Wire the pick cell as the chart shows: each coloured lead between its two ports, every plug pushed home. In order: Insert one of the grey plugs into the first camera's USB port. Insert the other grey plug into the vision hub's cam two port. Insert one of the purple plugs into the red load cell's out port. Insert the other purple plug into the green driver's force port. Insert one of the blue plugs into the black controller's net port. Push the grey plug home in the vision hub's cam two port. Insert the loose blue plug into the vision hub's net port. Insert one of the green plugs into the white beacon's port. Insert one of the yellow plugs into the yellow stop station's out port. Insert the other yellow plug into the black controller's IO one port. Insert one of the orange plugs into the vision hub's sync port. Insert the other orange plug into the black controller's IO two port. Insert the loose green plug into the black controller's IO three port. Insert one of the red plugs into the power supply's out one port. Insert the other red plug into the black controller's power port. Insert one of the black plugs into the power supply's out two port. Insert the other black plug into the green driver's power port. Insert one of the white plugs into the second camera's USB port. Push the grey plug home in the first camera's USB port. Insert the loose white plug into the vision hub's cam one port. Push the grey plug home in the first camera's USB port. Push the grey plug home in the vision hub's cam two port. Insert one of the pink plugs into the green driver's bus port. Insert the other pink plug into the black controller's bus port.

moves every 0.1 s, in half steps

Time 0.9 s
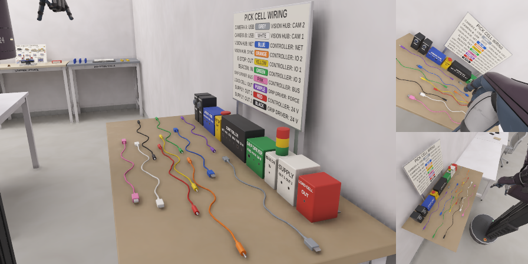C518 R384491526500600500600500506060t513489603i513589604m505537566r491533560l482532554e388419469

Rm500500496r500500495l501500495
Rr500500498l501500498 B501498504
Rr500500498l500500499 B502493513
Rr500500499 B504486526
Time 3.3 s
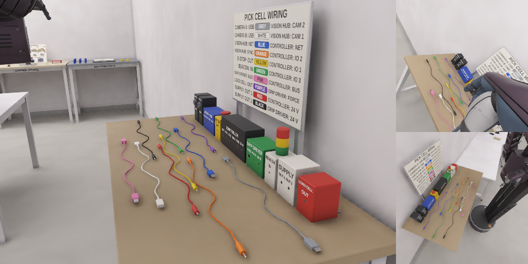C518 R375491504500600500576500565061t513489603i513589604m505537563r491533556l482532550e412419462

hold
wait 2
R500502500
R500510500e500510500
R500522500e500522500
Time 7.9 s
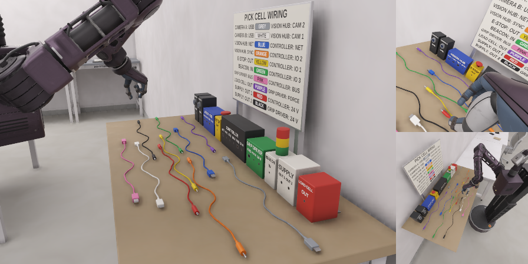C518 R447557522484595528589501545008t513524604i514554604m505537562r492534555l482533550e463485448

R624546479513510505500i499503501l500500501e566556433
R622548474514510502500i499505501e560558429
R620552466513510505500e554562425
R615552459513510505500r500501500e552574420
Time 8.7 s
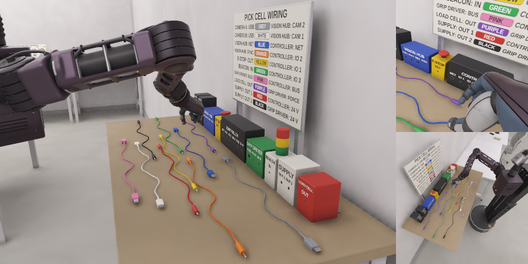C518 R492577507483588545594501534014t513520605i513559605m506537563r492534555l482533550e483512418

R603558432512510503500
R600556429512510503500
R593558425512508501500e496542438
R589556425512508501500
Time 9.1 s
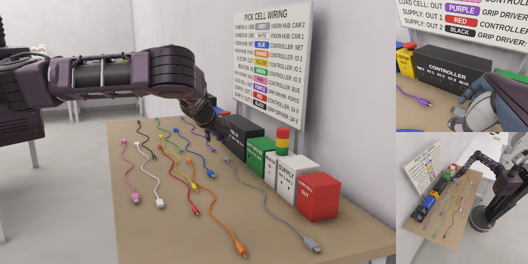C518 R511588493484583553596500529015t513520605i513559605m506537563r492534555l482533550e483522405

R573546434510508502500
R553534448
R527516472503504501500
R508506490
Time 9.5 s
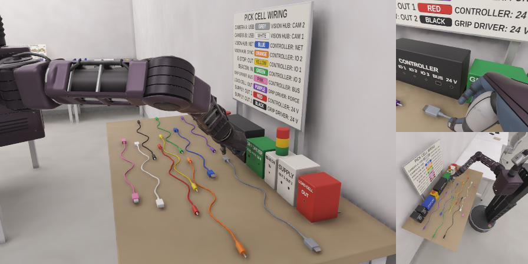C518 R521594485484581556597501526015t513520605i513559605m506537563r492534555l482533550e482527399

hold
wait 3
R496498502
R495498502
hold
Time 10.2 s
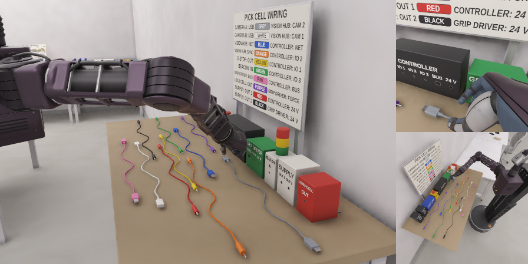C518 R521594485485581556597501526015t513520605i513559605m506537563r492534555l482533550e482527399

hold
hold
R499506513502498499500
R499518527502496499500
R497532543
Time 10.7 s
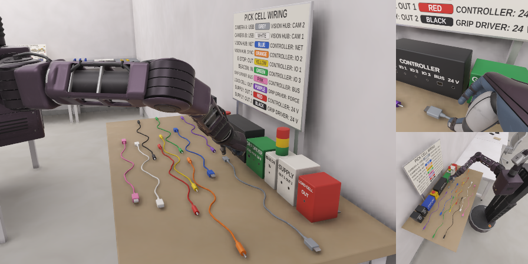C518 R521595487484581557596500527015t513520605i513559605m506537563r492534555l482533550e483529401

R495538548499496498500
R495536542
R495528533
R496520520502500499500
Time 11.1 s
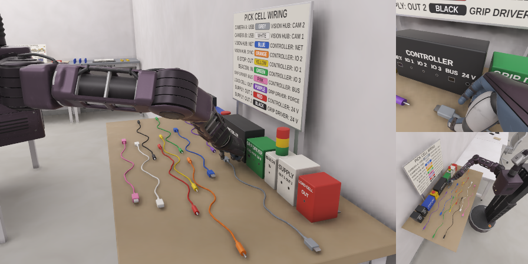C518 R520602495483581556596500529015t513520605i513559605m506537563r492534555l482533550e484534409

R495514513
R493514510
R494512511
hold
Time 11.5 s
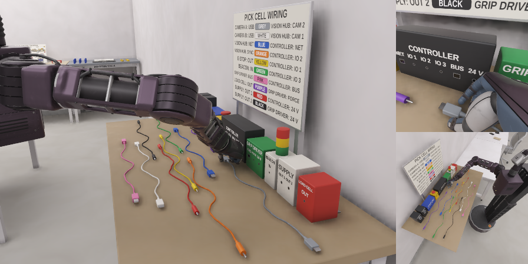C518 R519605497483581557596500529014t513520605i513559605m506537563r492534555l482533550e484537411

R497504503
hold
Rt499505500i500495500
hold
Rt499506500i500495500
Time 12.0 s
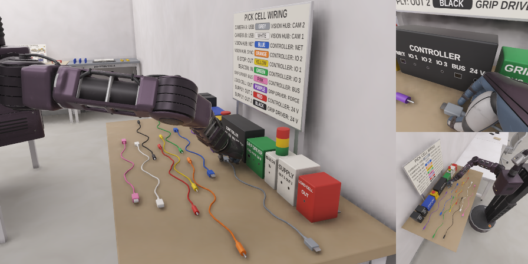C518 R519605497483580557596499529010t514523605i513556605m506537563r492534555l482533550e484538411

Rt498506500i500495500
Rt498505500i500495500
Rt498506500i500494500
Rt499505498i501495498m500500499l500500499
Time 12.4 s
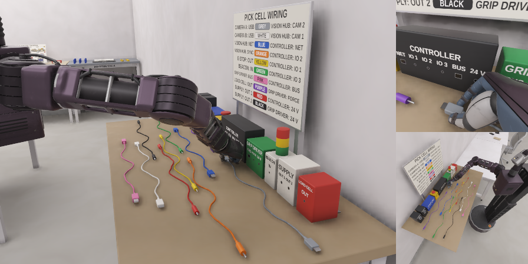C518 R519605498484580557596499529006t514526606i513553606m506537563r492534555l482533550e484538411

Rt499510496i501490496m500500498r500500498l500500498
Rt500515494i502486494m500500497
Rr500500497l501500498
Ri502488496m500500497l501500498
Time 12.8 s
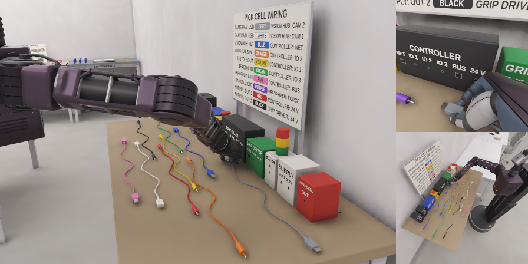C518 R519605498483580557596499529004t514527605i513552605m506537560r492534553l482533548e484538411

Rr500500498
Rm500500497r500500498l500500498
hold
Rm500500497r500500498l500500498
R497498499t500516494i503485495r500500498
R495476498t500519493i503483494m500500498r500500498l500500498
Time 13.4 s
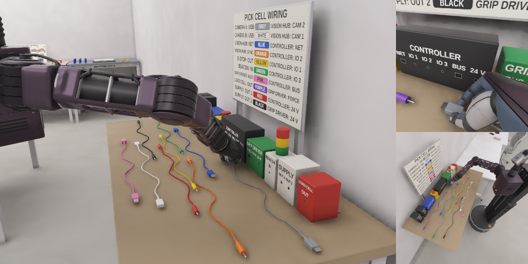C518 R519605497483581557596499529004t514528604i514552605m506537555r492534550l482533545e484538411

R490450498t500519493i503482493m500500498r500501498e503454492
R486432498t500513496i501486495l500501498e503442488
R483438497t501508498i501491497m500501498e501452482
R488462497r500501499
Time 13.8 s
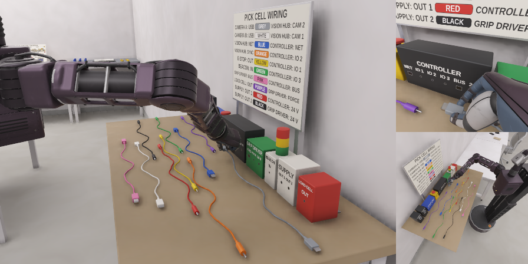C518 R517594497484581557596499528005t513527605i513552605m506537553r492535548l482534543e484530408

R495482498l500501500
hold
Rr499501499
hold
B500501500
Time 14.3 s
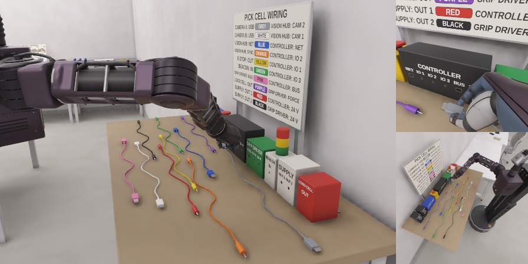C518 R517593497484581557596499529005t513527605i513552605m506538553r491536547l482535543e484528408

B501504498
B502509496
B503514494
B503519493
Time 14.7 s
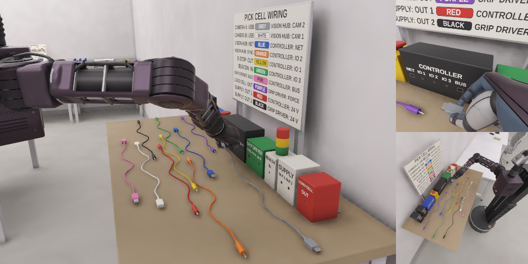C518 R516593498484581557596500528005t513527605i513552605m506538553r491536547l482535543e482528409

B504524491
B505529489
Rt502510497i501492498 B506534487
B507538485
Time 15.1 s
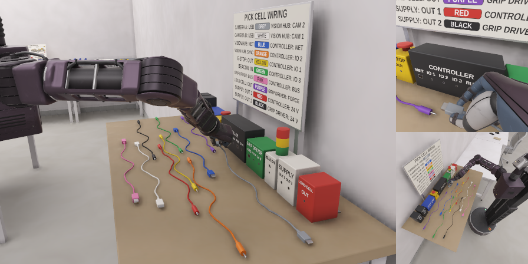C518 R512593503486581558597499525005t514527605i513552605m506538553r491536547l482535543e475528416

B508542484
B508546482
B509551480
B510554479
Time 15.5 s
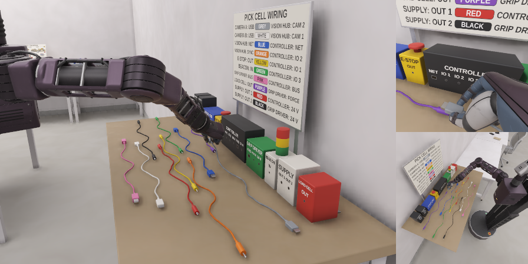C518 R506593512489581558598500520005t514528604i513553606m506538553r491536547l482535543e465528427

B511558478
B512561477
B513564475
B513566474
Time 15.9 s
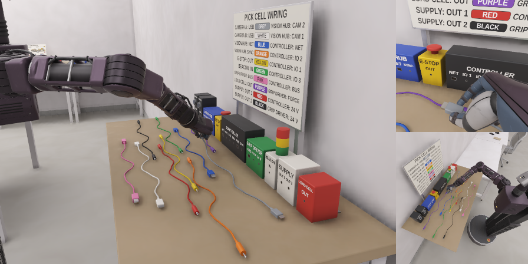C518 R498593525493581559599499513005t514528604i513553606m506538553r491536547l482535543e452528442

B513569473
B514572472
B515573471
B515574471
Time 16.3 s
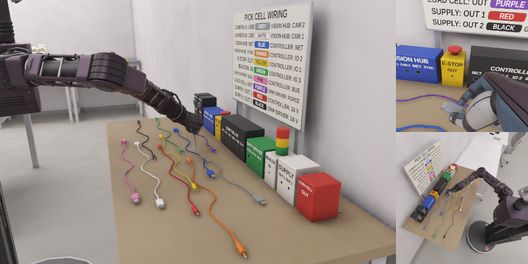C518 R490593541497581559600499505005t514528604i513553606m506538553r491536547l482535543e438528462

B515575471
B515578470
B515577470
B515577470
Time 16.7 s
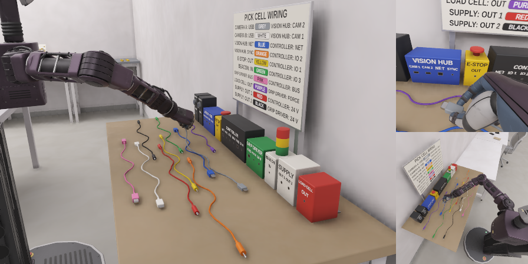C518 R483593558502581559600499497005t514528604i513553606m506538553r491536547l482535543e424528484

B515577470
B516578469
B516579469
B515576470
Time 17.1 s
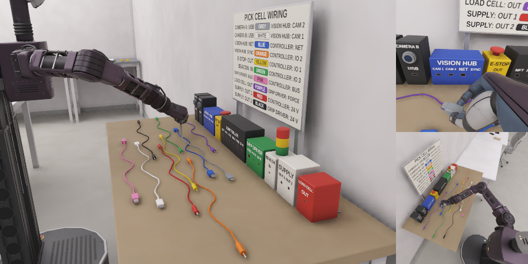C518 R478593576508581559599499488005t514528604i513553606m506538553r491536547l482535543e413528507

B515576471
B514573472
B514572472
B514570472
